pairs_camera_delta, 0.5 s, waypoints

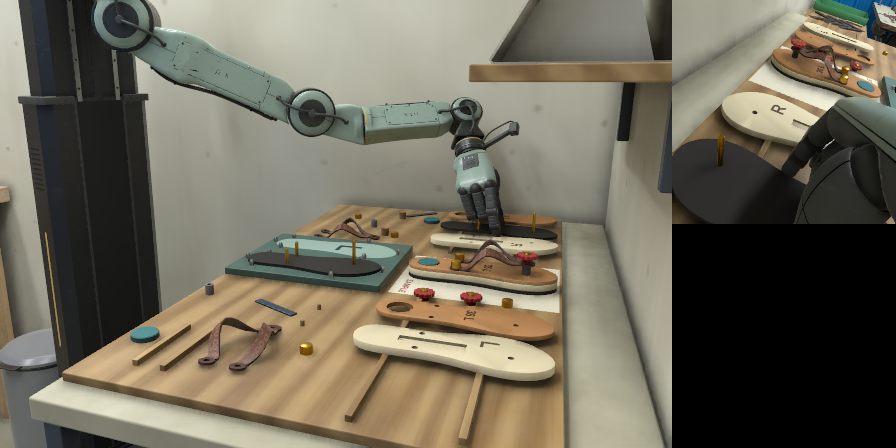R 335 2 1228, 32 94 12, -34 24 -91, 40, tips 20 15 149, 19 96 150, 8 53 84, -13 49 75. Base. Camera 343, 0 -97 -25

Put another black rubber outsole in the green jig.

position x=-33 y=-24 z=-19 rotation rx=-0.3 ry=+0.8 rz=+0.1 grip=-17 thumb thumb_x=+1 thumb_y=+6 thumb_z=+0 index index_x=+1 index_y=-6 index_z=+0 middle middle_x=+0 middle_y=+1 middle_z=-6 ring ring_x=+0 ring_y=+1 ring_z=-5 | base forward=+0 left=+0 turn_left=+0.0
